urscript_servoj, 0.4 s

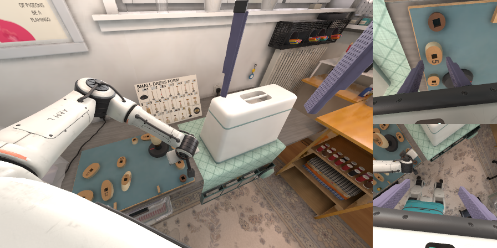R joints 140 15 -101 85 -42 98 -112, 370 -36 516, 0 0 -100, 0 -100 0, 128. L joints 84 27 -120 106 57 -76 -42, 443 180 52, 26 27 -93, -72 69 0, 58. Torso joints 390. Base. Camera 146 28 632, 67 25 -70, 35 -94 0
servoj([2.4475, 0.2663, -1.7634, 1.4749, -0.7392, 1.7177, -1.9554]) # right
rq_move(0) # right
servoj([1.4674, 0.4627, -2.1017, 1.8431, 0.9968, -1.3221, -0.7381]) # left
rq_move(139) # left
set_torso([0.390])
set_base([0.000, 0.000, 0.0000])

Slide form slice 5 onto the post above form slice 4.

servoj([1.4194, 0.4462, -2.1180, 1.7962, 0.9580, -1.2917, -0.7305]) # left
rq_move(149) # left
set_base([0.000, 0.000, 0.0002])
